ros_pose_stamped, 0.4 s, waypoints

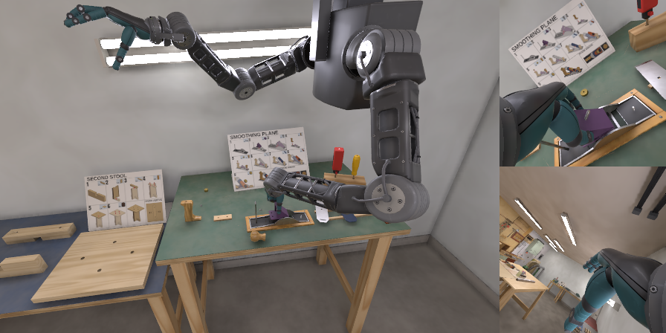R 720 126 698, 75 35 -57, 52 24 82, 96, tips 15 -12 123, 21 106 124, 4 106 125, -13 107 122. L 250 54 79, -4 0 -100, 1 100 0, 26, tips 15 -18 124, 16 -74 125, 6 -45 63, -10 -43 56. Base. Camera 415 791 680, -7 -88 -47, -99 11 -5
right_pose: {position: {x: 0.7201, y: 0.1263, z: 0.6984}, orientation: {x: 0.477, y: 0.747, z: 0.391, w: 0.250}}
right_gripper: {position: 0.0960}
right_thumb: {thumb_x: 0.0150, thumb_y: -0.0121, thumb_z: 0.1231}
right_index: {index_x: 0.0211, index_y: 0.1057, index_z: 0.1242}
right_middle: {middle_x: 0.0040, middle_y: 0.1064, middle_z: 0.1253}
right_ring: {ring_x: -0.0125, ring_y: 0.1067, ring_z: 0.1216}
left_pose: {position: {x: 0.2497, y: 0.0540, z: 0.0792}, orientation: {x: -0.006, y: -1.000, z: 0.001, w: 0.021}}
left_gripper: {position: 0.0263}
left_thumb: {thumb_x: 0.0154, thumb_y: -0.0183, thumb_z: 0.1243}
left_index: {index_x: 0.0157, index_y: -0.0743, index_z: 0.1253}
left_middle: {middle_x: 0.0064, middle_y: -0.0450, middle_z: 0.0631}
left_ring: {ring_x: -0.0100, ring_y: -0.0429, ring_z: 0.0555}
base: {forward: 0.0000, left: 0.0000, turn_left: 0.000}

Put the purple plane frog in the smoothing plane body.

right_pose: {position: {x: 0.7205, y: 0.1264, z: 0.6985}, orientation: {x: 0.477, y: 0.747, z: 0.391, w: 0.250}}
right_thumb: {thumb_x: 0.0149, thumb_y: -0.0120, thumb_z: 0.1231}
right_index: {index_x: 0.0211, index_y: 0.1056, index_z: 0.1242}
right_middle: {middle_x: 0.0039, middle_y: 0.1063, middle_z: 0.1253}
right_ring: {ring_x: -0.0126, ring_y: 0.1067, ring_z: 0.1216}
left_pose: {position: {x: 0.2502, y: 0.0544, z: 0.0666}, orientation: {x: -0.006, y: -1.000, z: 0.001, w: 0.021}}
left_gripper: {position: 0.0117}
left_thumb: {thumb_x: 0.0193, thumb_y: -0.0583, thumb_z: 0.1093}
left_index: {index_x: 0.0209, index_y: -0.0336, index_z: 0.1091}
left_middle: {middle_x: 0.0065, middle_y: -0.0445, middle_z: 0.0631}
left_ring: {ring_x: -0.0100, ring_y: -0.0430, ring_z: 0.0555}
base: {forward: 0.0002, left: 0.0000, turn_left: 0.000}
